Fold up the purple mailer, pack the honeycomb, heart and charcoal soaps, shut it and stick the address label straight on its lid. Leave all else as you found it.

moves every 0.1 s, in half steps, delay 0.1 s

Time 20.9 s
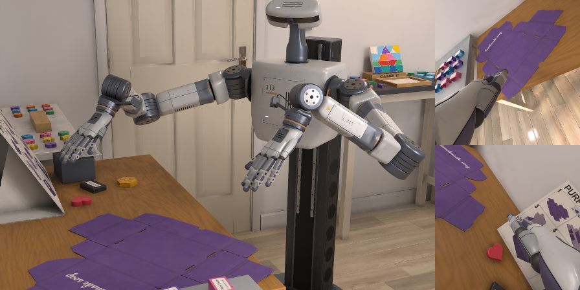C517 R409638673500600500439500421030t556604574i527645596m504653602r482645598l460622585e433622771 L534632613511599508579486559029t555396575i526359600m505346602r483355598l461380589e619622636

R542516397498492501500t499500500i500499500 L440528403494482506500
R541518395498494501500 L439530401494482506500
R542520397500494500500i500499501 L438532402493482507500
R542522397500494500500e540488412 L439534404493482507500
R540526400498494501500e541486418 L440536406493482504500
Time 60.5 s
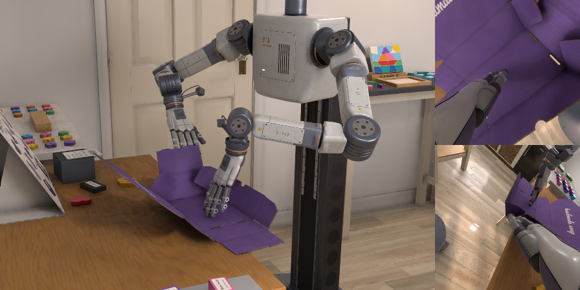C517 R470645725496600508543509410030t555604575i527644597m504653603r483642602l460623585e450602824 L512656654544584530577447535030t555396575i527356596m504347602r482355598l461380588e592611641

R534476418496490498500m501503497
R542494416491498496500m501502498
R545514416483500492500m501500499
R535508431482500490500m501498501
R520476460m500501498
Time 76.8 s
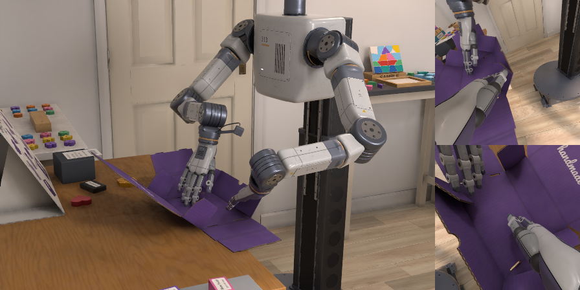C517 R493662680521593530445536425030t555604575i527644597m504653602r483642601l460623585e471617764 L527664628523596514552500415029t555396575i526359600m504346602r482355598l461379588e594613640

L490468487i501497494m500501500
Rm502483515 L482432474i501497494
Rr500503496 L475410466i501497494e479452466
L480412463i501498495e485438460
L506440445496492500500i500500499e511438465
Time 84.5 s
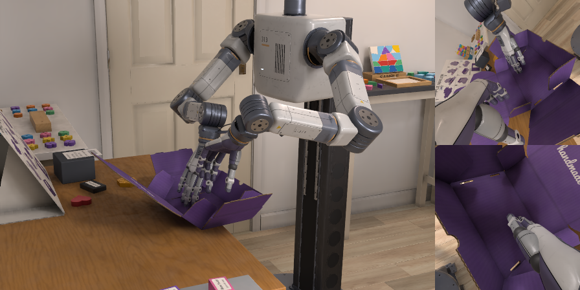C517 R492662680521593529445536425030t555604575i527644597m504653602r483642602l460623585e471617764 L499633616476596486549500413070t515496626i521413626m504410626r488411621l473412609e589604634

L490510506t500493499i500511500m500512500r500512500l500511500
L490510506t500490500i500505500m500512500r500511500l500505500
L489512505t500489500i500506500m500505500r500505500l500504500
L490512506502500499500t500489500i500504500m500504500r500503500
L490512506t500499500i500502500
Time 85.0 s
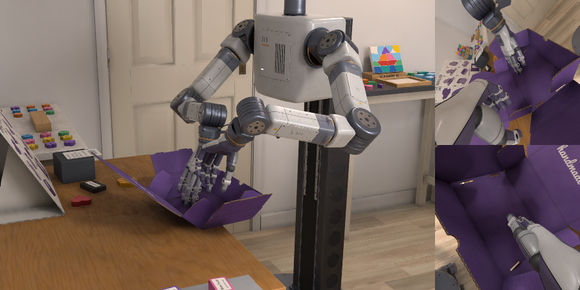C517 R492662680521593530445536425030t555604575i527644597m504653602r483642602l460623585e471617764 L497635618476596486549500413044t515486625i521427626m504428626r488428621l472426609e588605634

L490510506t500491499i500507499m500505499
L490510506t500495500i500501500m499501500r500501500e497498499
L490512506t500487498i500506499m500503499
Rm502484515 L489512505t500499500i500497500m500499500
L490512506
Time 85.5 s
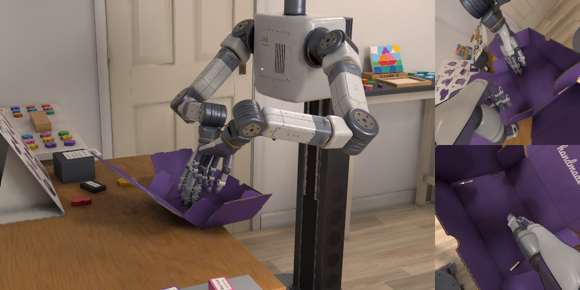C517 R492662680521593530445536425030t555604575i527644597m505653602r483642602l460623585e471617764 L495637620477596487549500413028t515475624i521433625m504431625r488429621l472428609e587605635

L490510506
L490510506i500499500
L489518502
L489528497
L491536494
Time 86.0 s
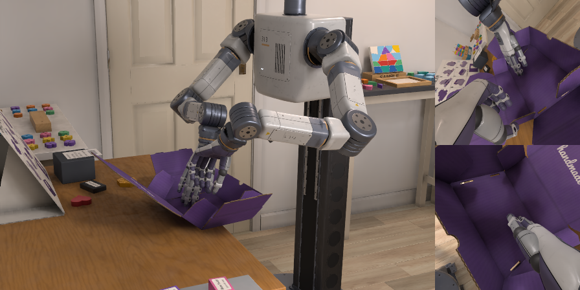C517 R493662680521593530445536425030t555604575i527644597m504653602r483642602l460623585e471617764 L493639622477596487549500413031t515476624i521430625m504431625r488430621l472428609e585607635

L490538492
L490538492
L489538493
L490536492
L489536493t500498500i500502500m500502500r500502500l500502500
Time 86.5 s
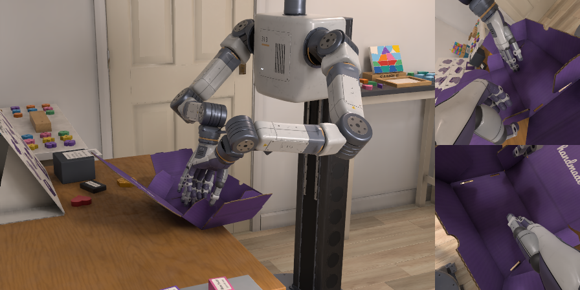C517 R493662680521593530445536425030t555604575i527644597m504653602r483642602l460623585e471617764 L491647621477596487549500413031t515476624i521430625m504431625r488430621l472428609e583609637

L492528495t500496500i500505500m500504500r500505500l500505500
L494516499t500496500m500505500l500505500
L497506499t500496500i500505500m500505500r500505500l500505500
L496502500t500496500i500505500m500505500r500505500l500505500
Rm503484514 L496502500t499496500i500505500m500505500r500505500l500505500
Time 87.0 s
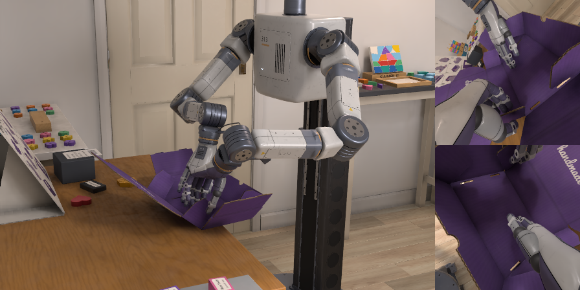C517 R493662680521593530445536425030t555604575i527644597m504653602r483642602l460623585e471617764 L489652621477596487549500413021t516472624i521435625m504436625r488435621l472433609e582611638

L496502500t499496500i500505500m500505500r500505500l500506500
L496502500t500496500i500505500m500505500r500505500l500506500
L496502500t500496500i500505500m500505500r500505500l501506500
Rm503484515 L496502500t500496500i500505500m500505500r500505500l501506500
L496504500t500496500i500505500m500505500r500505500l500505500
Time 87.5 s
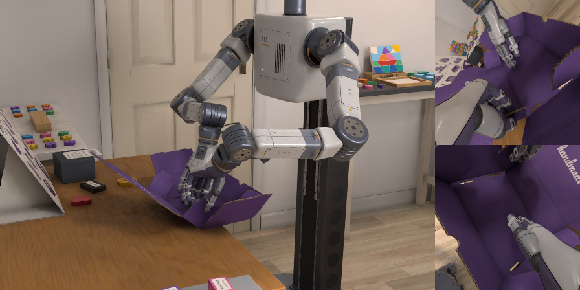C517 R492662680521593529445536425030t555604575i527644597m504653602r483642601l460623585e471617764 L489652622477596487549500413007t515466624i521443626m504444625r488443622l472442609e581611638

L496504500t500495500i500505500m500504500r500504500
Rm503484515 Lt500498499i500502499m500500499r500506500l500504500
Lt501485495i499507497m500503498
Lt503473488i499512494m500506497r500504498
Lt504468484i499515493m500508496r501506497
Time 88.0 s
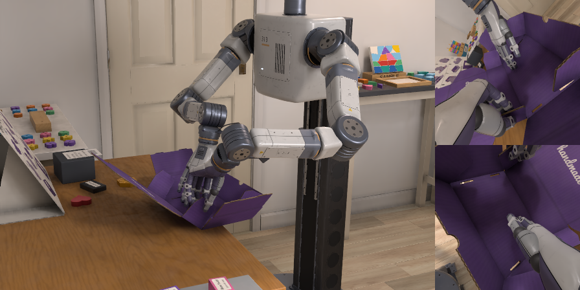C517 R492662680521593530445536425030t555604575i527644597m505653602r483642601l460623585e471617764 L488652622477596487549500413000t515463624i521449625m504448625r487449623l472449610e581611638

Li499515492r501507497
Lt504469484i498517492m501509495l500501500
Rm502484515 Lr502507497
Lr502508496
L507506500497500507500m501509496
L515508505490500518500
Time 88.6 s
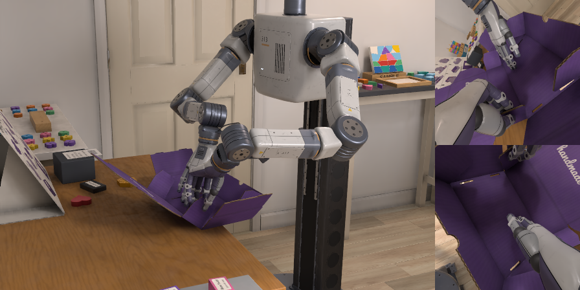C517 R492662680521593529445536425030t555604575i527644597m504653602r483642601l460623585e471617764 L488652622476596487549500413000t515461624i522449625m504448625r487449622l472451609e581611638

L522510510485500528500
L524512509482498532500
L524514509482498532500
L521516508482500532500
L520518509484500531500
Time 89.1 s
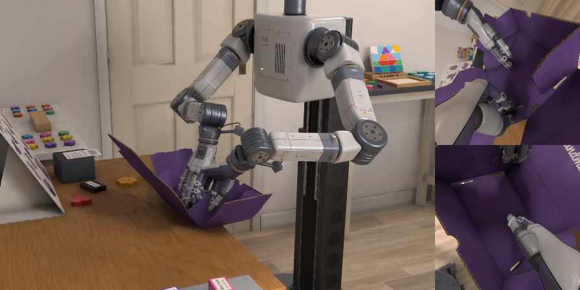C517 R493662680521593529445536425030t555604575i527644597m504653602r483642601l460623585e471617764 L492653625457587475549500413000t515461624i522449625m504449625r487449622l472451609e597615642

Rm502484514 L520518509484500531500
L519520507485498533500
L519522507483500534500
R500522504 L514518503487498524500
R497520499
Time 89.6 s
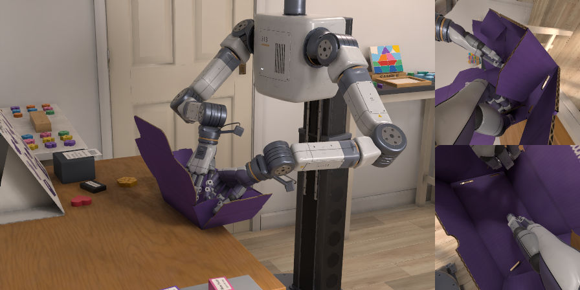C517 R492662680521593529445536425030t555604575i527644597m504653602r483642601l460623585e471617764 L496656627435567464549500413000t515461624i522449625m504449625r487449622l472451609e612619650

R492490495m502484515
R492446491m502486514e488466470 L498504497502500499500
R519438488506494494500m501488511
R561460488489486505500m500499501
R598488503476480510500m499509492
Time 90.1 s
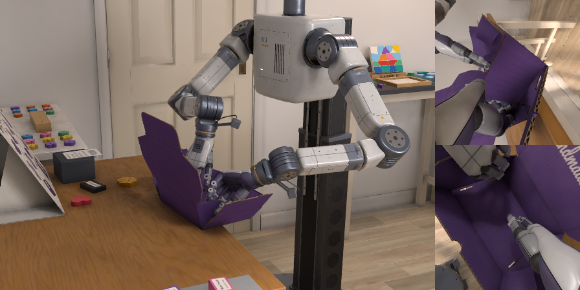C517 R492654678523592533447540425022t555604575i527644597m506639616r483642601l460623585e470613760 L497656627432563462549500413000t515461624i523449625m504449625r487450622l472451609e614621652

R615490516469480514500m498511490
R616486525469482514500m498508492
R618484528472482515500m499506493e524522501
R608488523477484512500e520508487
R598494515482488509500m500503497e523502476
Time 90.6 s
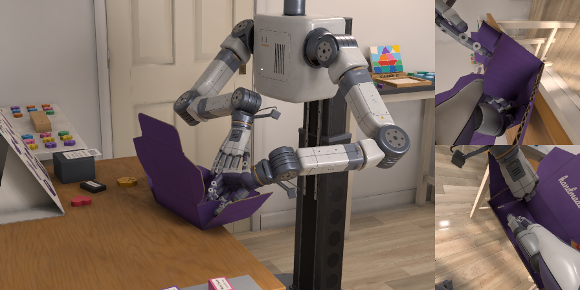C517 R518651681508599513457515411028t555604575i527644597m504651605r483642601l460623585e475619762 L497656627432563462549500413000t516461624i523449625m504449625r487450622l472451609e614621652

R586506506487490506500e530508477
R574516499489492505500e537514480 L500502500
R560526494490494504500e543524490
R548536490493496504500e548534501
R539544483495496503500e552540513
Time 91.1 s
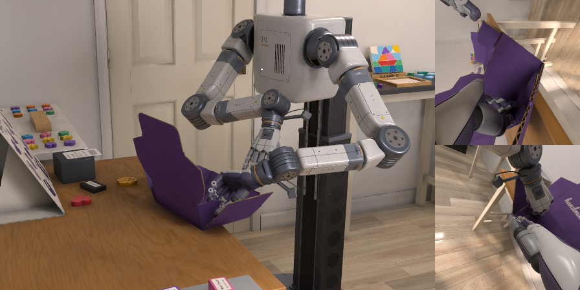C517 R538652683501600500464501407030t555604575i527644597m504654602r483642601l460623585e483622757 L497656627432563462549500413000t516461624i523449625m504449625r487450622l472451609e614621652

R530550479495496503500e551540518
R517554473494496501500e545538524
R504558472494498501500e538534524
R490554469495498503500e532528525
R480546468495498503500r500499500e519518516
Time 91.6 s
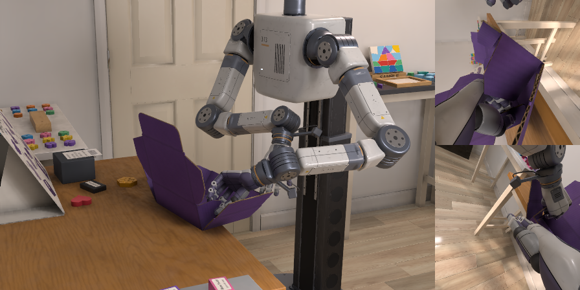C517 R544664677499600496467496406030t555604575i527644597m504654602r483642601l460623585e494631761 L497656627432563462549500413000t516461624i523449625m504449625r487450622l472451609e614621652

R476526472
R477504481r499503495
R484490489
hold
Rr500504495
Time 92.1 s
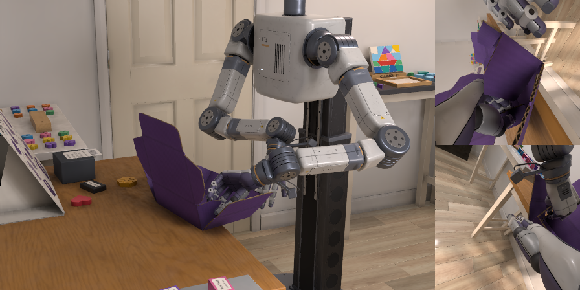C517 R539669671498600494467493406030t555604575i527644597m504654602r483641602l460623585e496632762 L497656627432563462549500413000t516461624i523449625m504449625r487450622l472451609e614621652

Lt504469485i497518491m501509495r501507496
hold
R497498499
R490492495 Li499517492
R483486492
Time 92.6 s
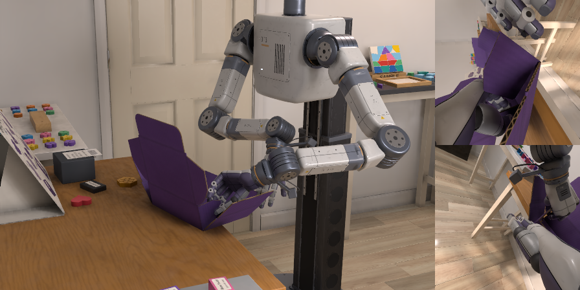C517 R539669671498600494467493406030t555604575i527644597m504654602r483642601l460623585e496632762 L497657627432563462549500413000t516461624i520448625m505449625r487451621l472451609e614621652

R479482489
R478482488 Lt503470485i498518491r502506497
R480482486
R482484490 L500502500499500503500
R489488493r499504494 L504506502496500509500i500517492r501505497
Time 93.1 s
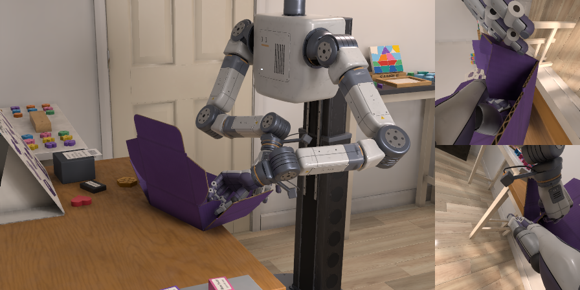C517 R535665669498600494467493406030t555604575i527644597m504654602r483641602l460623585e493631761 L497657627433563462549500413000t516461624i520448625m505449625r488451621l472451609e614621652

L507510503494500513500
Rr498505493 L508512505491500515500
Rr498505492 L508512505492500517500
Rr498506491 L509512506492500517500
Rr498506490 L508514505492500514500e513516529
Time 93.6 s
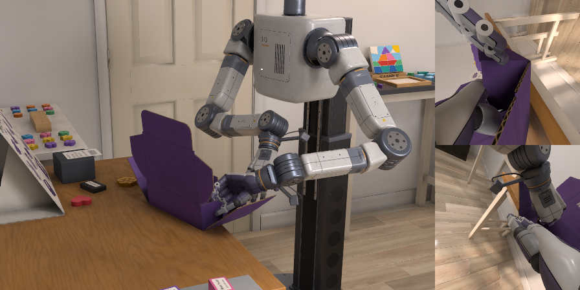C517 R534663668498600494468494406030t555604575i527644597m504654602r483641603l460623585e493630761 L498658627427554459549500413000t516460624i520448625m505449625r488451621l472451609e617624657

L506512501495500510500e509510518
R496498509498498501500r497507489 Lr501503498e505506511
R493496546500492500500r497508490
R483494583503486501500r497509489e449506562 L498510501498500501500
R468496604504482500500r498503496e432502580 Lt503471485i500519491r500501499
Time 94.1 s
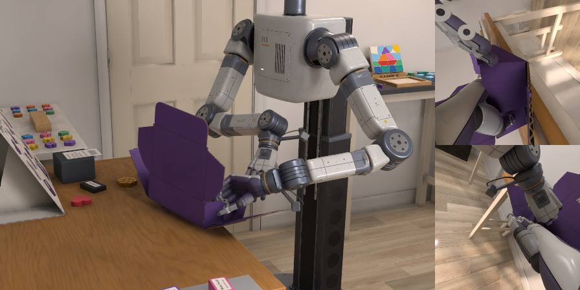C517 R533663671498600494470494405030t555604575i527644597m504654602r482645595l460623585e491631763 L499658628423548457549501413000t516460624i520447626m505450624r488452620l472451609e619625660

R454496605506480501500r500500502e423492589
R445496602506480501500r501498505e425484595
R440496598507480500500e424474598
R438496597506480499500r501496505e427466603
R435496594506480499500e431458606
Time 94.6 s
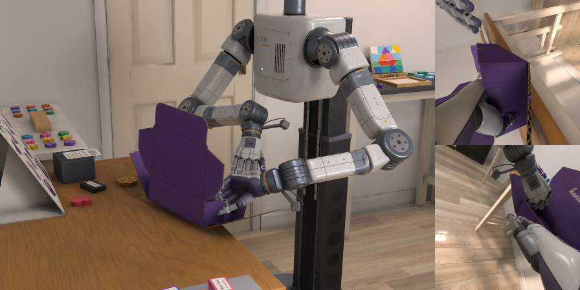C517 R523662697498600497485497401030t555604575i527644597m504654602r482648594l460623585e473628785 L499658628423547457549500413000t516460623i520448626m505449624r488451620l472451609e619625661

R434496595506480499500e436448610
R432496591507480500500e441440611
R431494590506482499500e451430612
R430494588506482499500e459422612
R430494588504482500500e469416610
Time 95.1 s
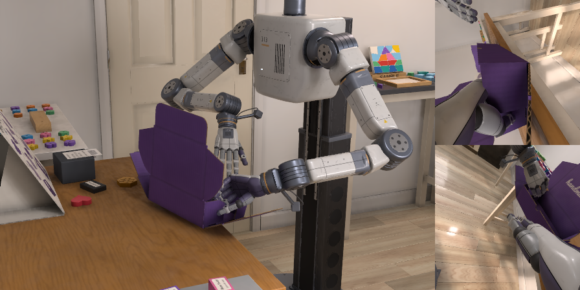C517 R507660720498600501502501400030t555604575i527644597m504654602r482645597l460623585e458615812 L499658628423547457549500413000t516460623i520448626m505449624r488451620l472451609e619625661

R427496587506480501500 Lt502471486m500510495r500501500
R425494584507480500500
R417492572506480499500
R406490546506480499500
R397488512506482499500
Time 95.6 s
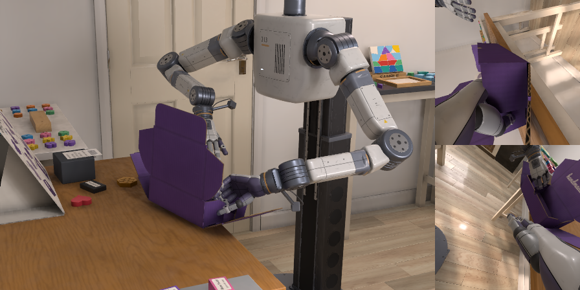C517 R489658741498600505519505402030t555604575i527644597m504654602r482645597l460623585e453594837 L499658628423547457549500413000t515460623i520448626m506449625r488450620l472451609e619625660

R394486473507482500500
R406488454504482500500
R445494464
R478498483
hold
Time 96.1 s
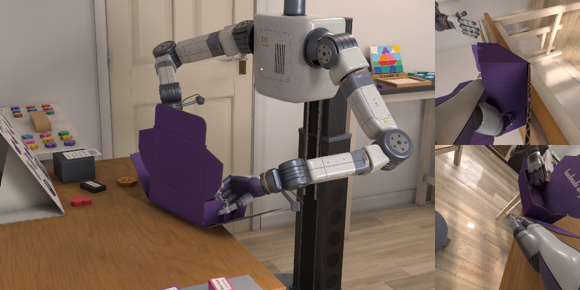C517 R467656738497600508532508406030t555604575i527644597m504654602r482645597l460623585e449585834 L499658628423547457549500413000t515460623i520448626m506449625r488450620l472451609e619625660

hold
hold
hold
hold
R498502497
hold
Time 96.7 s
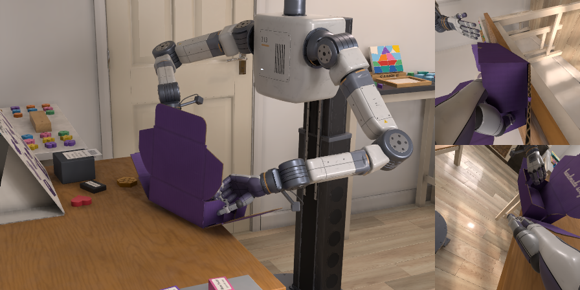C517 R467655737497600508532508406030t555604575i527644597m504654602r482645597l460623585e449585834 L499658628423547457549500413000t515460624i520448626m506449625r488450620l472451609e619625660

Lm499511494
hold
hold
R529506475497508499500 Lm503509495
R561512451494516499500
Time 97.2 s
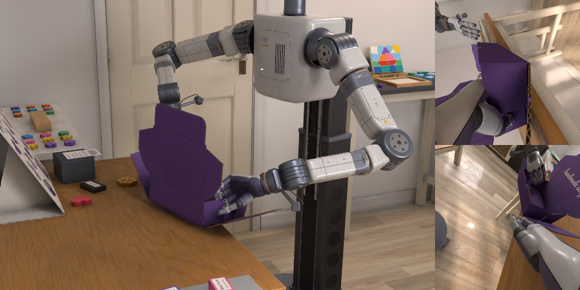C517 R467656737497600508532508406030t555604575i527644597m504654602r482645597l460623585e449585834 L499658628423547457549500413000t514460623i520448626m502450624r488450620l472451609e619625660

R584516434493520500500
R586518431493522500500 Lm500511494
R585518432493520500500e511568430
R585518429492520498500e517572424
R581516429493518500500
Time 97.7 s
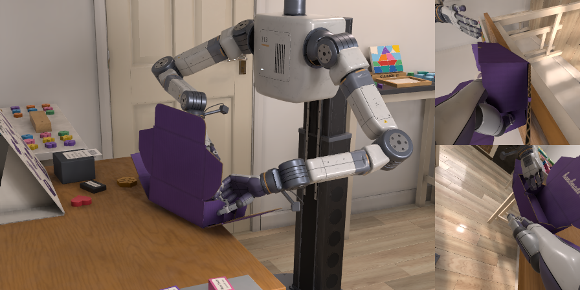C517 R487659722499600502516503401030t555604575i527644597m504654602r482645597l460623585e449598821 L499658628423547457549500413000t515460623i520448626m505449625r488450620l472451609e619625661

R582516426493518500500
R579514423493516500500
R578514421494516499500
R576510421494514499500
R575510419496514500500e555550405
